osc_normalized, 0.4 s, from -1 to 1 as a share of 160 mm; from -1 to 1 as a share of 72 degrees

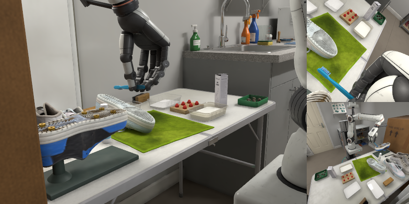R 465 211 921, -3 21 -98, 1 -98 -21, 0, tips 25 57 175, 31 78 179, 6 74 177, -17 70 172, -39 74 155. Base. Camera -112 767 1072, 66 -71 -24, -74 -67 -3

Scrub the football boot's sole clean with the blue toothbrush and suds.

[0.071, -0.627, 0.022, 0.193, 0.105, -0.177, 1.00, -0.008, -0.003, 0.000, 0.000, 0.000, 0.000, 0.000, 0.000, 0.000, 0.000, 0.000, 0.000, 0.000, 0.000, 0.000, 0.000, 0.000, 0.000]
